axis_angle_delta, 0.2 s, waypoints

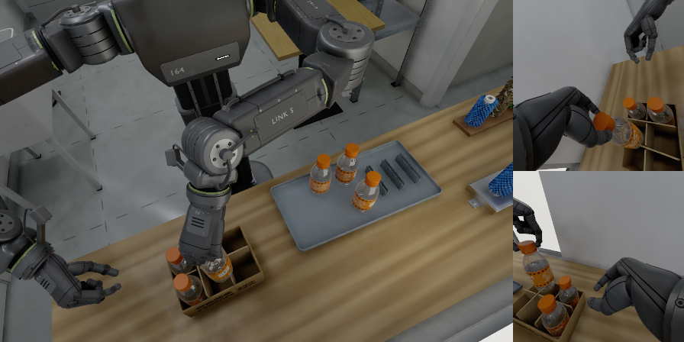R 534 -304 1078, -3 64 -77, 100 5 0, 6, tips 13 26 104, 13 52 105, 5 37 62, -8 34 56, -18 33 50. L 562 -123 1123, -1 1 -100, -76 65 1, 16, tips 13 -19 105, 12 -58 105, 5 -38 55, -9 -35 49, -18 -34 45. Base. Camera 766 -58 1610, -55 13 -83, 35 93 -9

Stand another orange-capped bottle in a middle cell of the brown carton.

right position: 0.0 0.1 0.0; gripper: 0.6; thumb: 0.0 -0.1 0.0; index: 0.0 0.0 0.0; middle: 0.1 -0.1 -0.1; ring: 0.0 0.0 -0.1; little: 0.0 0.0 0.0
left position: 0.3 -1.6 0.0; rotation: -0.35 -0.21 -0.91 1.4; gripper: 0.2; thumb: -0.1 -0.7 -0.1; index: 0.1 0.6 -0.1; middle: 0.0 0.0 0.0; ring: 0.0 0.0 0.0; little: 0.0 0.0 -0.1
base: 0.0 0.0 0.0
